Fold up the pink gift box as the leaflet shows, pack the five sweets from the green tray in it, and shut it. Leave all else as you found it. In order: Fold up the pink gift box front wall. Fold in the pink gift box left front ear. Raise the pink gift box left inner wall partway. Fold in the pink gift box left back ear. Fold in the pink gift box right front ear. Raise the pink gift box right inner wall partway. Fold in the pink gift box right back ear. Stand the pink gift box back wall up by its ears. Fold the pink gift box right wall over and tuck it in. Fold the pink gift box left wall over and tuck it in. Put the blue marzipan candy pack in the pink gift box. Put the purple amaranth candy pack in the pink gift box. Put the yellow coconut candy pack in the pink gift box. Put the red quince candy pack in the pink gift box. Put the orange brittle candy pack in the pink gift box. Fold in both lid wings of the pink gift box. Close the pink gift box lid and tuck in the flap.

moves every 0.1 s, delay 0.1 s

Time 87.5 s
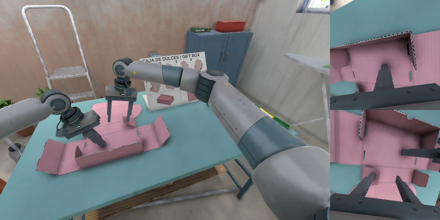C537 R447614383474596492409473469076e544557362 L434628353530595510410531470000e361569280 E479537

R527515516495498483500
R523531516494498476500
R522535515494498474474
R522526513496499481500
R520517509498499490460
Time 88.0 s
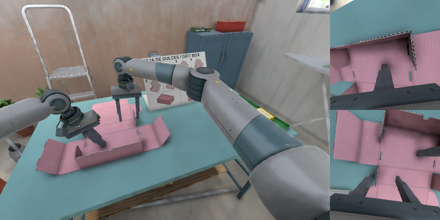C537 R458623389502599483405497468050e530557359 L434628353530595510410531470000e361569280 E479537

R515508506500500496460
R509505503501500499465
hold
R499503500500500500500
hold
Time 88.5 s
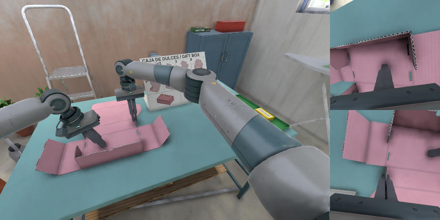C537 R462624391506598484405501468002e531557360 L434628353529595510410531470000e361569280 E479537

hold
hold
R499501500505500502500 L498503499500499502500
R500499500510500504500 L496489498502499504500
R500497499516500506500 L493472497503498506500
R501496497519500507500 L492456497504498507500
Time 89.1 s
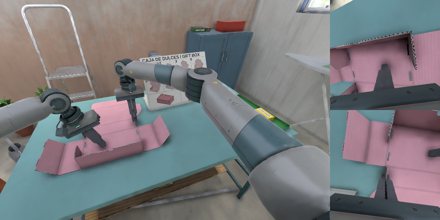C537 R462624390504599489405501467002e537556360 L433626352527596511410529469000e361566279 E479537

R501496495519500507500 L491443497505498508500e498462501
R501498495516500506500 L487440499503498509540e502457503
R501499496513500505500 L475450508494500508540e510460511
R501499496513500505500 L463465516483501507540
R501499496513499505500 L458480523476502505510
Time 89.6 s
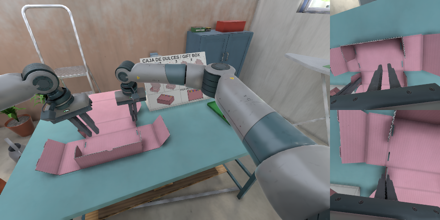C537 R463622389496599513405501468002e549553362 L426604353515598513407519468043e363550282 E479537

R501500496513499505500 L460488523474502504500
R501500496512500505500 L464494520475503503500e546483541
R501500496512500504500 L467497518478502503500e549480539
R501501496512500504500 L476498513485502503500e540481529
R501501495513500504500
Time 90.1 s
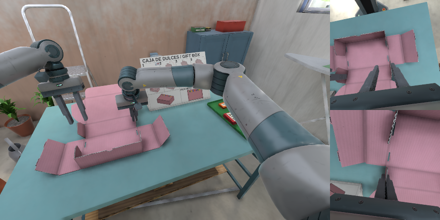C537 R463621388490595531405500468002e555552362 L410600362511597476406503467044e381543298 E479537

R502501495513500505500 L495500502
R502502495513500505500 L498501500500500501500
R502502495513500505500
R502503495514500505500
R502503495511500504500
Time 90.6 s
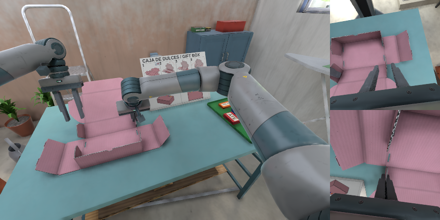C537 R464619386483586549405500468002e559553362 L408599363510596473405500467044e383541299 E479537

R501504497507500502500
hold
hold
hold
hold
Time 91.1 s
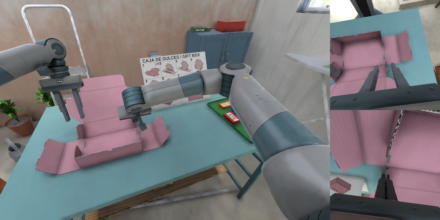C537 R464619386481581555405500468002e560553362 L408599363509596473405500467044e383541299 E479537

hold
L501500499
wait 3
L501511496
L502522493
L503534489501500501500
L503540488
L504546486502500501500
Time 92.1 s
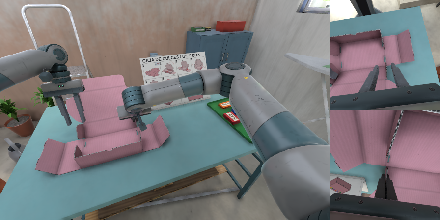C537 R464619386481581555405500468002e560553362 L408606361509596473405500467044e379546297 E479537

L504547486
L504535490e490515492
L502519495e496508497
Le500501500
L501501499500500500486
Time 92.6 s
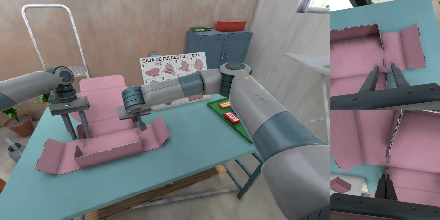C537 R464619386481581555405500468002e560554362 L410622357508596475405499467044e375553295 E479537

hold
hold
hold
L500501500500500500470
hold
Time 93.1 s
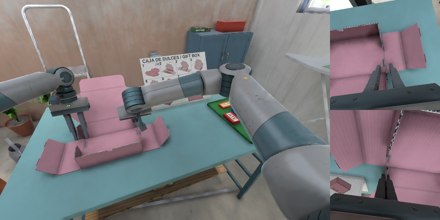C537 R464619386481581556405500468002e560554362 L410621357508596475405499467016e375553295 E479537

hold
R501505499
hold
L500501499500500500500
hold
hold
R500501499500500500500
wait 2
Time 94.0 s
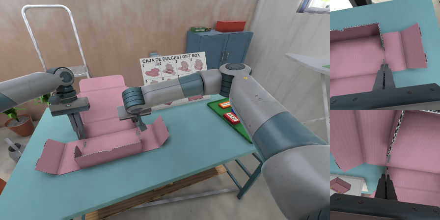C537 R464619385481581555405500467002e560554362 L410621357508596475405500468003e375553294 E479537

hold
R500500499
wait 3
R500500499500500500534
hold
hold
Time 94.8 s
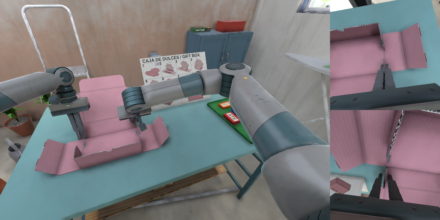C537 R464619385481581555405500467036e560554362 L410621357509596474405500468003e375553294 E479537

hold
R502497497
R506481485501500500500
R513465473500500501540 L500501499502500501500
R522454467497499505540 L500502499504500501500
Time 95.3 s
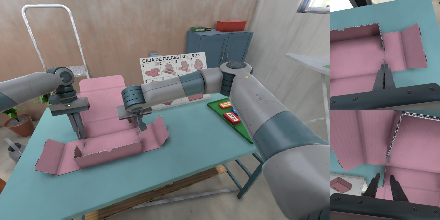C537 R465614381480581555406499467044e561550362 L410621357509596474405500468003e375553294 E479537

R532455470492499510540 L500502498508500502500
R543465481487498517521 L501504497512500504500
R550475490483498523500 L501505496515500505500
R556483496480498527500 L502506495518500506500
R557486499479497530500 L502507495520500507500
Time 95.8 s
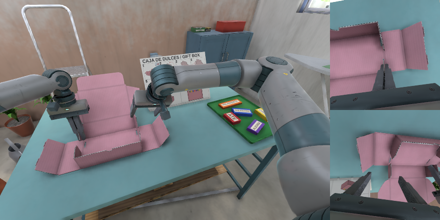C537 R483599373459582539410470468096e595550355 L410622356503600491405500468003e368552287 E479537

R550498501481497529500 L502508494522500508500
R539513503486498527500 L502509494523500508500
R528526504490500524500 L501509495523500508500
R520531505493500520500 L501509495523501507500e483504478
R513524504495501514500 L501509496521501507500
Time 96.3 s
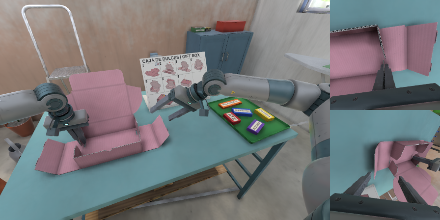C537 R499604374429567522430433476096e628563335 L411625354491596525406500467003e358553276 E479537

L501509496518501506500
L501508497515500505500
L501508497513500504500
R500501499 L501509498509500503500
L501510498506500502500
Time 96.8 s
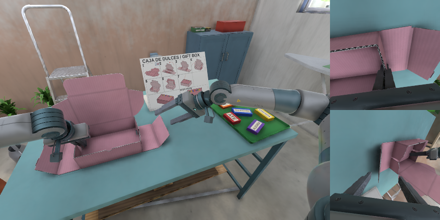C537 R500608375425563521434428478096e631565332 L411627354484587546405500467003e355556272 E479537

hold
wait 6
R500500499
hold
hold
hold
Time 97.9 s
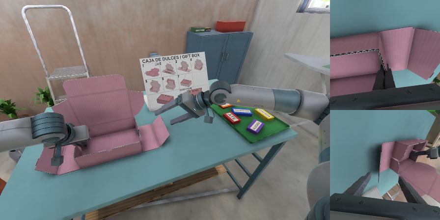C537 R500608375425563521434428478096e630565332 L411627354483586548406500467003e354557272 E479537

R492507497500500501500e496499504
R483514494500500502500e489505509
R474520491499500502500
R471523489499500502500
R470520489
R473516489
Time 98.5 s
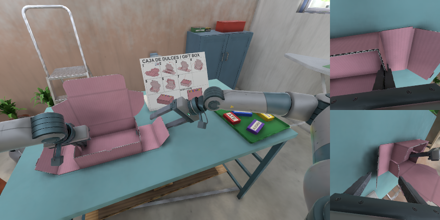C537 R492614372423561520436426479096e624570337 L411627354483586549405500467003e355557272 E479537

R479509492500500501500
R485504495
R491495497
R493486497
R489475496
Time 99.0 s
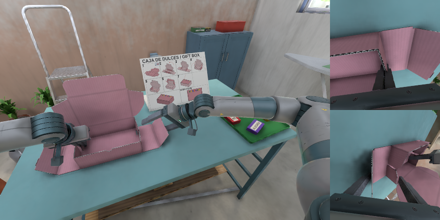C537 R485616370423561520436426479096e619572340 L411627354483586549406500467003e354557272 E479537

R484468494
R478465492
R474467491e479487516
R477476492
R486488495
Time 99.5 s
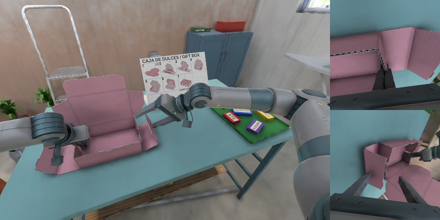C537 R477603367423561520436426479096e612567346 L411627354483586549406500467003e354557272 E479537

R506506501
R523523507
R530539510
R526546508
R510537503
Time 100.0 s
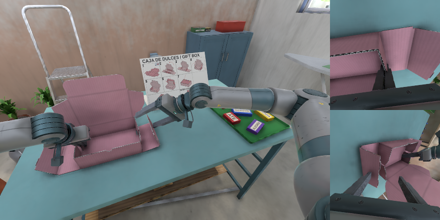C537 R482609369423560520436426479096e619571341 L411627354483586549405500467003e354557272 E479537

R495522498 L500510499501500500500
R484507494499500502500
R480501493499500503500
R482498493499500504500e491504506
hold
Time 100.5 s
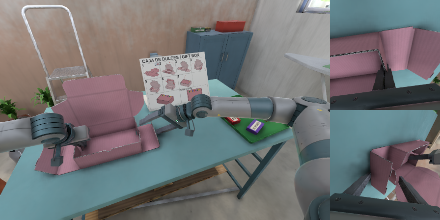C537 R482617369423561521436426479098e616574342 L410627353482586549406499467003e354557271 E479537

hold
hold
hold
hold
hold
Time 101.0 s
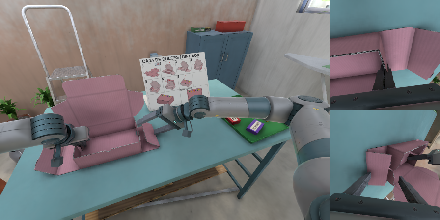C537 R480616369423560521436426479097e616574343 L410627354483585549406500467003e354557272 E479537

R492498497498499505500
R490489495497499509500
R486478494495500514500
R481471492494500518500
R478470491493500520500
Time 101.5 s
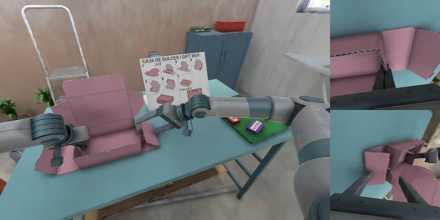C537 R479612368419555520442421481096e617574342 L410627354483585549406500467003e354557272 E479537

R478475492494499518500
R479481492495499515500
R482488494497500510500
R488495496499500506488
R494501498500500502500
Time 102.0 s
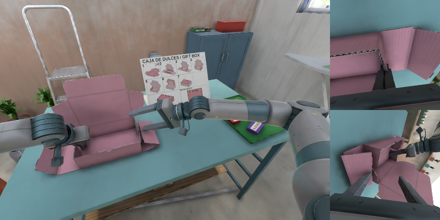C537 R470603365409538516460409487093e616579342 L411627354483585549406500467003e354557272 E479537

R497505499501500498490
R497508499503500491500
R496509498505500484496
R493510497507500477500e468476524
R492509497509500472495e458470529
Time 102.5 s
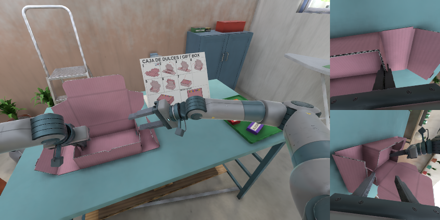C537 R469605364413547517450415484069e610577346 L411627354483585549406500467003e354557272 E479537

R492509497510500468500e448466532
R494508498511500467495e440463531
R496507498510501471500e444466525 Le499505501
R497507499508501476500e453470519
R498505499506501481500
